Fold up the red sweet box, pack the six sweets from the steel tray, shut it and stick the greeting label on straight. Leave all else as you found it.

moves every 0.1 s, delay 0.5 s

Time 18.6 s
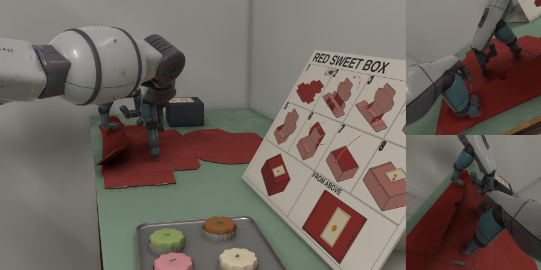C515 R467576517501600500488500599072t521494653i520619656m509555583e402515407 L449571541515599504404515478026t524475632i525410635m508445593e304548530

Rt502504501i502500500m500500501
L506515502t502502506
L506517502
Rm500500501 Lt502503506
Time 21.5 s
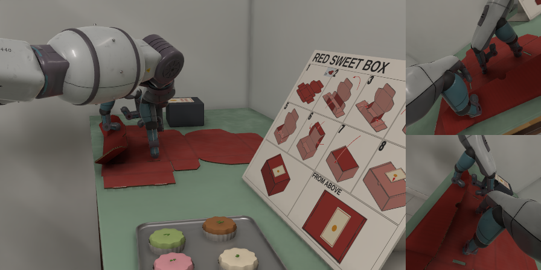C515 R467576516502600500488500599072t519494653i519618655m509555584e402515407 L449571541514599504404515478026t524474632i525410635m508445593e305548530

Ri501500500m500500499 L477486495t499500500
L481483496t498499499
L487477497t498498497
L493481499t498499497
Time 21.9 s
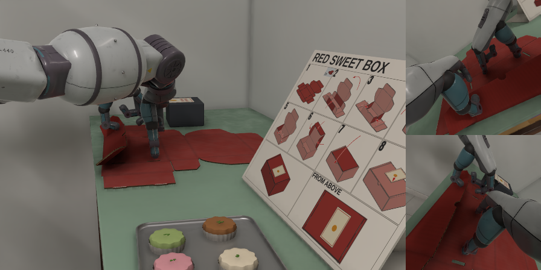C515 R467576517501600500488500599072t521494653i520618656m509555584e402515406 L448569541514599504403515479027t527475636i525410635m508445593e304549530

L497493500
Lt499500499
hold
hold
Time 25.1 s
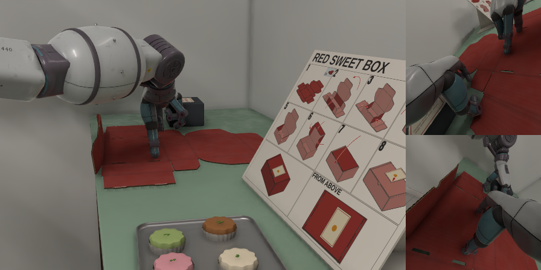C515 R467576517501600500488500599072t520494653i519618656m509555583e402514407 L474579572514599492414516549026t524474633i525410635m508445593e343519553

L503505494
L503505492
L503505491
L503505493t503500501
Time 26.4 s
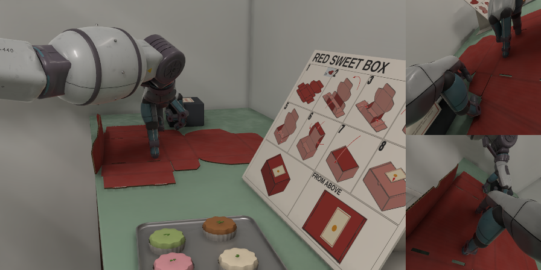C515 R467576517501600500488500599072t521494653i520618656m509555583e402515406 L475578569514599492415517550026t523474634i525410635m508445593e342521553

L502490495
L502494496t503499499
hold
L500506504t502499499
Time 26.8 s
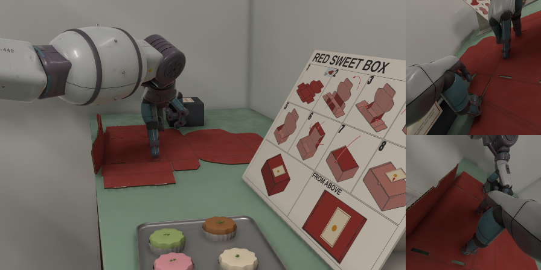C515 R467576517501600500488500599072t521493653i520617656m509555583e402515406 L475577568515599491415517550027t524475634i525410635m508445593e341521553

L498511512t502499499
L498517513t500500499
Rt500505501 L500521509t499500500
L501519503t498500501
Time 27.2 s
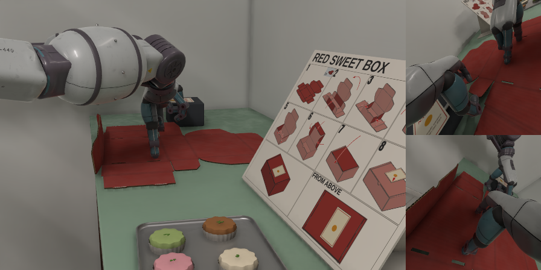C515 R467576517501600500488500599072t521494653i520617656m509555583e402515406 L475572567515598491415517550027t524475634i525410635m508445593e340521554

Rm500500501 L501510501
L501507499
L501507498t498500500
L502507496
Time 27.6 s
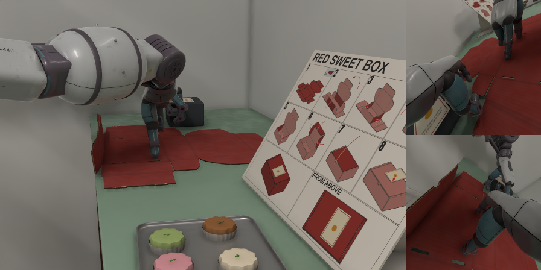C515 R467576517501600500488500599072t521494653i520618656m509555583e402515406 L474575571515598491415518549026t526474633i525410635m508445593e341520554

L503507494
L503506492
L503505491t501500500
L503502493
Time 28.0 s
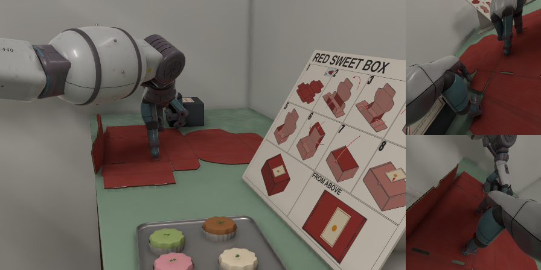C515 R467576517501600500488500599072t521494653i520618656m509555583e402515407 L474578571515599491415517549026t525474633i525410635m508445593e342520553

L502498495
L502492496t503500500
L503487496
L503484493t503500500
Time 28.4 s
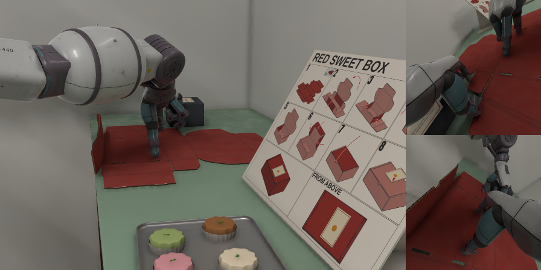C515 R467576517501600500488500599072t521494653i520618656m509555584e402515407 L474579569514599492415516549026t522474633i525410635m508445593e342521553

Rm500500499 L503482489
L504482484
L506483480t503500500
L507487476
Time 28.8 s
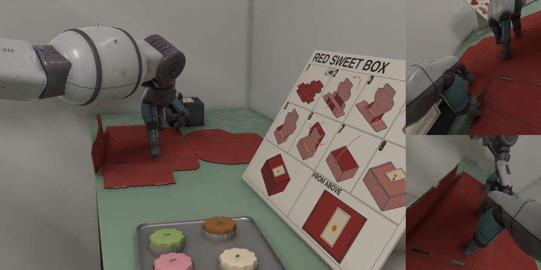C515 R467576517501600500488500599072t521494653i520617656m509555584e402515406 L475577567515599492415517549026t522474633i525410635m508445593e341521553

L507492473
L505497479
hold
hold
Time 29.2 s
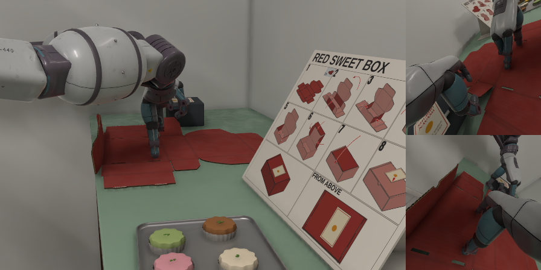C515 R467576517501600500488500599072t521493653i520617656m509555583e402515406 L476568564515598491415517549026t523475633i525410635m508445593e340521553

Lt499500500
hold
hold
hold
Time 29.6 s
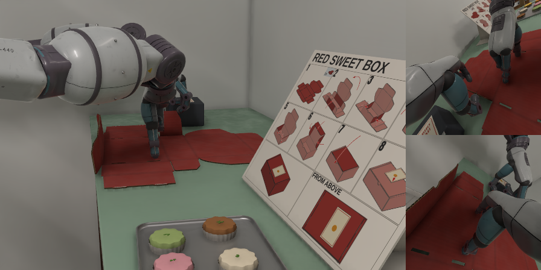C515 R467576517501600500488500599072t521494653i520617656m509555583e402515407 L478563554515599491415517549026t526474633i525410635m508445593e340523551

L502502500
hold
Lt499499500
hold
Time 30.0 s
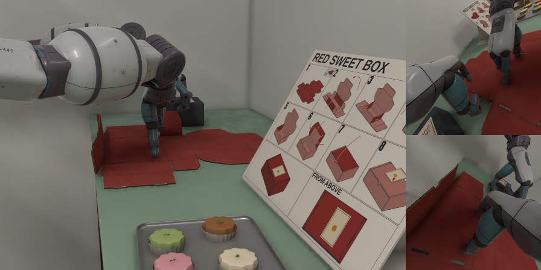C515 R467576517501600500488500599072t521494653i520617656m509555583e402515406 L478563554515598491415517549027t525475633i525410635m508445593e340523551

hold
L504503488
L506505477
L507510472
L507514475
L506517479
L505519483
L503520488t501501500
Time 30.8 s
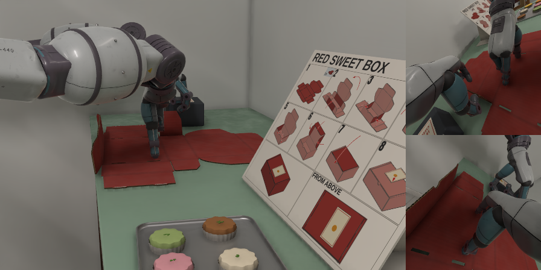C515 R467576517501600500488500599072t521493653i520617656m509555583e402515406 L478562552515598491415518549026t524474633i525410635m508445593e340523551

L503519491
L502517494
L502514496
L502509499
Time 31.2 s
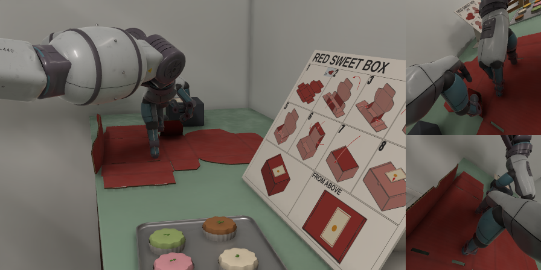C515 R467576517501600500488500599072t521494653i520617656m509555583e402515407 L481567541515598491415517549026t524474633i525410635m508445593e341526546

hold
L501503501
hold
hold
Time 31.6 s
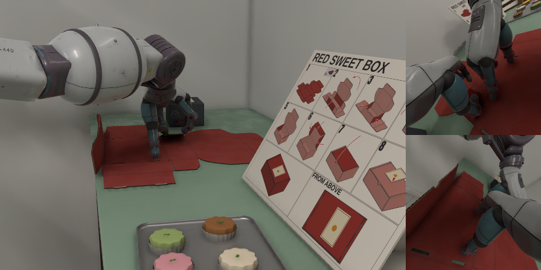C515 R467576517501600500488500599072t521494653i520617656m509555583e402515406 L481574536515598491415517549027t524475633i525410635m508445593e342528542

hold
hold
hold
hold
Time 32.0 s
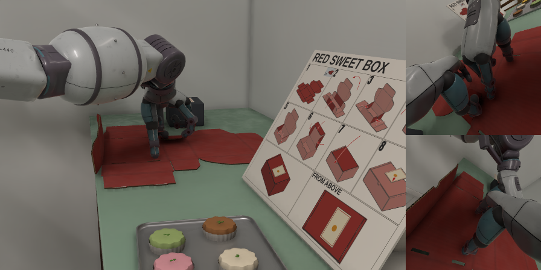C515 R467576517501600500488500599072t521494653i520617656m509555583e402515406 L482576536515598491415517549026t524474633i525410635m508445593e342528542

Lt499500500
L501501501
L501499502
L501490506
L500480511
L498476518
L497479523
L497483525
L497485524
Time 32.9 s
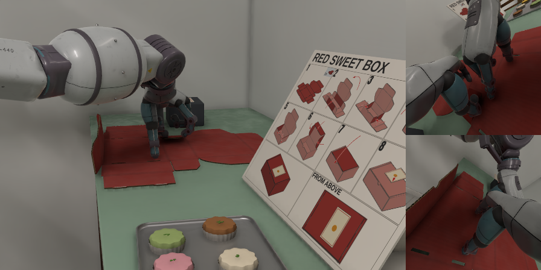C515 R467576517501600500488500599072t521494653i520617656m509555583e402515407 L481575536515599491415517549026t524474633i525410635m508445593e342528542

L498481519
L499476515
L500484508
hold
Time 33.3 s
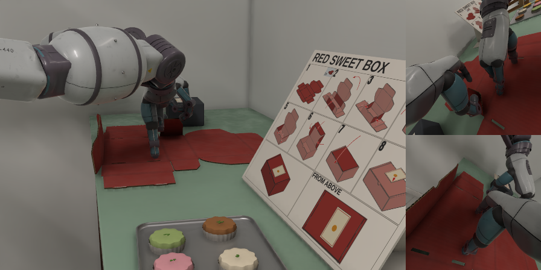C515 R467576517501600500488500599072t521494653i520617656m509555583e402515407 L480565544515598491415518549026t524474633i525410635m508445593e341526547

L501503500
hold
hold
hold
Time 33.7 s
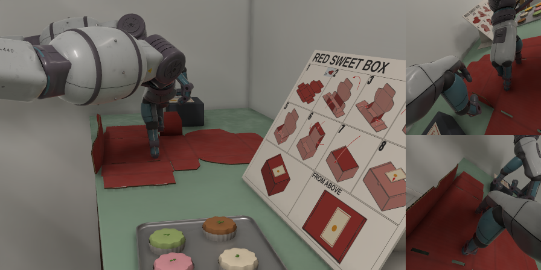C515 R467576517501600500488500599072t521494653i520617656m509555583e402515406 L478555552515598491415518549026t524474633i525410635m508445593e340522552

L486501503501493502500
L470500505501486504500
L462500506501483505500t501500500
L463499506501483505500
L464500506501483505500
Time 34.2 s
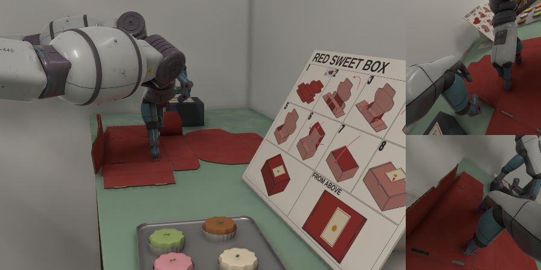C515 R467576517501600500488500599072t521494653i520617656m509555583e402515406 L478555552515598491415518549026t524474633i525410635m508445593e340521553

L464500506501483505500
L464499506501483505500
L463500506501483506500
L463501505501484506500e471509498
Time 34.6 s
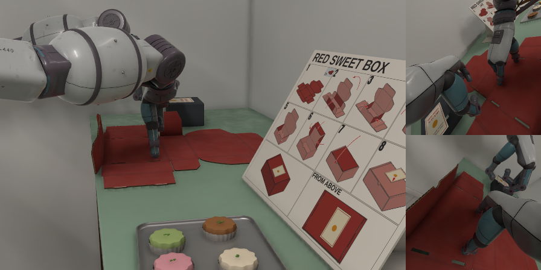C515 R467576517501600500488500599072t521494653i520617656m509555583e402515407 L465554554511599495406512531026t524474633i525410635m508445593e328526556

L462501504501487505500e470509497
L458502502501491504500
L453504500500495502500
L451505499
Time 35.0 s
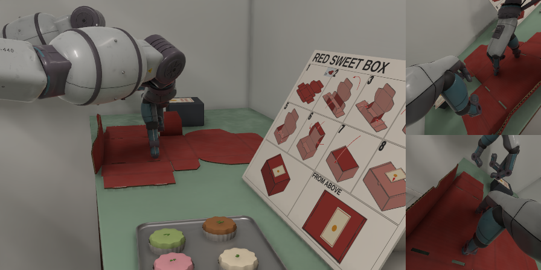C515 R467576517501600500488500599072t521494653i520617656m509555583e402515407 L448553556506600499400506506026t524474633i525410635m508445593e312531558

L451506498
L455512498
L461520498
L473532499
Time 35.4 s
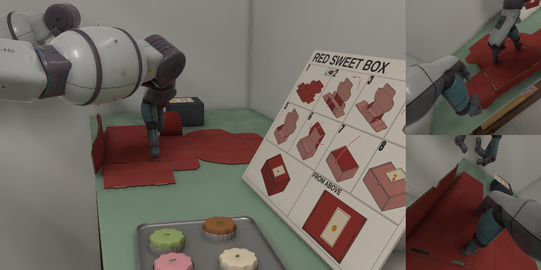C515 R467576517501600500488500599072t521494653i520617656m509555583e402515406 L430553557501600500401501489026t524474633i525410635m508445593e298534557

L485541499500500502500
L495546500
L500542500
L501527500
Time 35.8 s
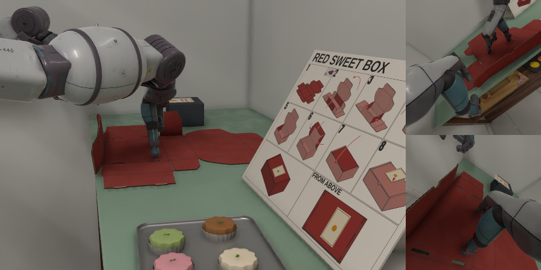C515 R467576517501600500488500599072t521494653i520617656m509555583e402515406 L409556556501600500401501488026t524474633i525410635m508445593e276534558

L501510500
hold
hold
hold
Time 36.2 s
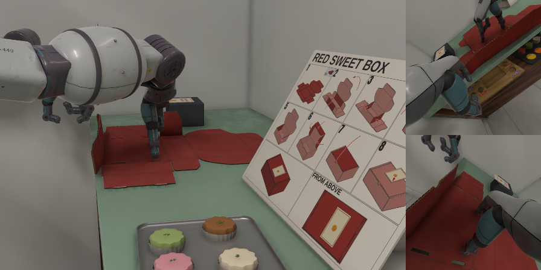C515 R467576517501600500488500599072t521494653i520617656m509555583e402515406 L403573555500600500401500488026t524474633i525410635m508445593e265535554

hold
hold
L502501501
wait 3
L512501503e511503498
L523502505e522505499
L526502506e525504500
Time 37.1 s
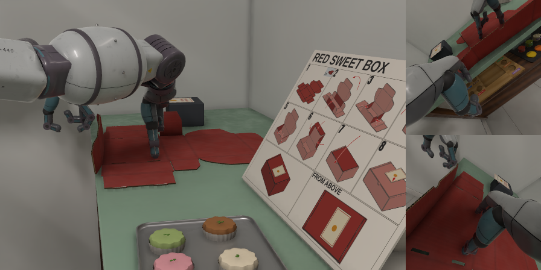C515 R467576517501600500488500599072t521494653i520617656m509555583e402515406 L403577555500600500401500488026t524474633i525410635m508445593e264537552

L523503505
L522501504i500499499
L520501502
L520500499
L521500496
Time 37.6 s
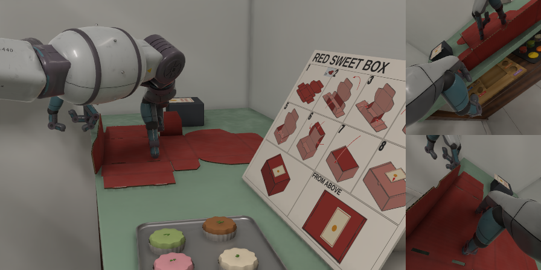C515 R467576517501600501488500599072t521494653i520617656m509555583e402515407 L408577556500600500401500488026t524474633i525410635m508445593e269538551

L523497491i499499500
L523494487
L522491484
L520490482t500498500i500501500
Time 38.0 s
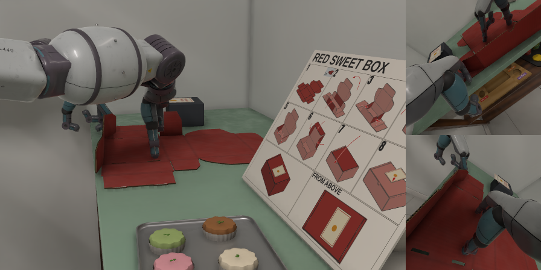C515 R467576517501600500488500599072t521494653i520617656m509555583e402515406 L417577558499600500401499488026t524474633i525410635m508445593e278539551

L516490481t500495500i501504500
L511493481
L508497481i500504501
L507499483t499498500i500504501
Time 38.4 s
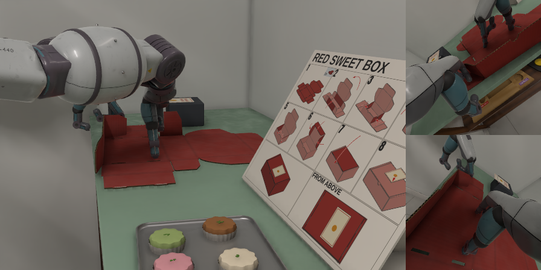C515 R467576517501600500488500599072t521494653i520617656m509555583e402515406 L425575554500600500401500488026t524474633i525409635m508445593e287540550

L506501484i500505500
L505501485t500498500i501505500
L503502486t500497500i500500499
L502501488t500497500i500498500
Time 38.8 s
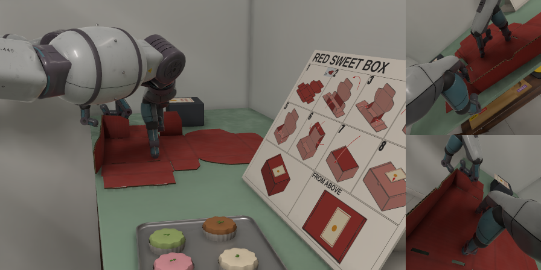C515 R467576517501600500488500599072t521494653i520617656m509555583e402515407 L432571546500600500401500488021t525470633i525412635m508445593e295541547

L501501492t500500499i500502499
Lt501499499i501505499m500501497
Lt501497498i501507498m500501496
hold
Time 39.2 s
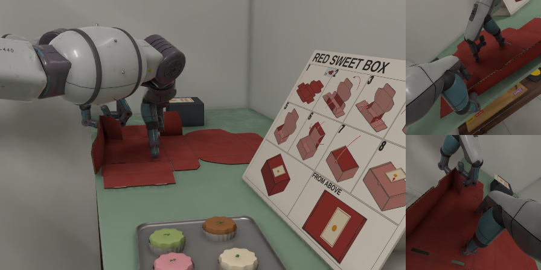C515 R467576517501600500488500599072t521494653i520617656m509555583e402515407 L434570539500600500401500488016t524468633i526418635m508445593e297543543

Lt500495499i500504500m500500496
Lt500495499i500503500m500500496
Lt500495499i500503500m500500496
Lt501493498i501504499m500500496
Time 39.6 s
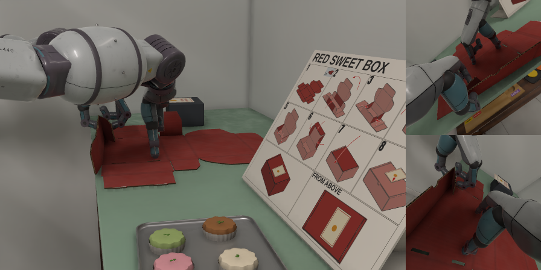C515 R467576517501600500488500599072t521494653i520617656m509555583e402515407 L434570535500600500401500488014t524467633i526419634m508445592e298544542

Lt501489496i501507497m500500496
Lt501489496i501507497m500500496
L502502500t501495498i501503498m500500497
Lt501494498i501503499m500500498
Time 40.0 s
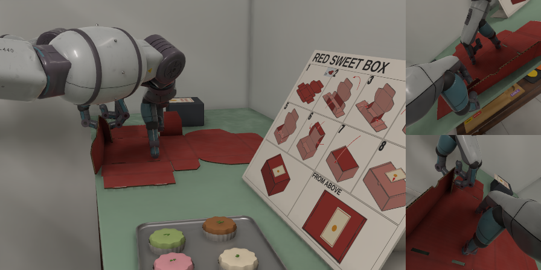C515 R467576517501600500488500599072t521494653i520617656m509555583e402515407 L434570535500600500401500488009t524465632i527425634m508445587e298544542

L503502502t500499499i500500501m500500501
L503502503t500502500i500499500m500500502
L503502503i500498500
L503502504t500502501i500498500
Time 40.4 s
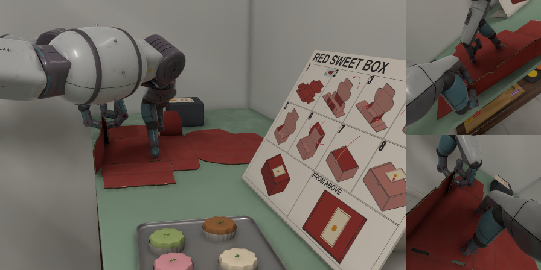C515 R467576517501600500488500599072t521494653i520617656m509555583e402515407 L434570535500600500401500488000t524459631i528431631m508445582e298544542

L503502505t500502501i500498500
L503502506t500504500i499497500m500500501
L503502508t500506499i498490501m500500504
L503502509t499512501i496483502m500501507
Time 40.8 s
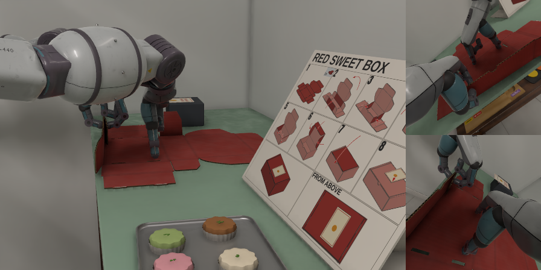C515 R467576517501600500488500599072t521494653i520617656m509555583e402515407 L434570536500600500401500488000t524459631i528431632m509445581e298544542

L502502511t499515501i496480501m500500507
L501502512t499510501i498489501m500500503
L501502514t500502501i500498501m500500505
L500501516t500497501i500503501
